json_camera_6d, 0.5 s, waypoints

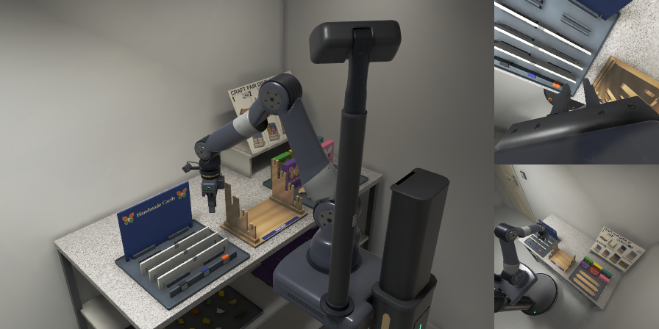R -118 144 1553, 2 89 46, 5 -47 88, 27. Base. Camera 1821, -2 -89 -46
{"arm": {"position": [-0.118, 0.144, 1.553], "rotation": [-0.998, -0.002, 0.055, 0.050, -0.465, 0.884], "gripper": 0.027}, "base": [0.000, 0.000, 0.000]}

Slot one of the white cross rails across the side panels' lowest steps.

{"arm": {"position": [-0.161, 0.245, 1.502], "rotation": [-0.856, 0.255, -0.449, -0.516, -0.383, 0.766], "gripper": 0.027}, "base": [0.000, 0.000, -0.001]}
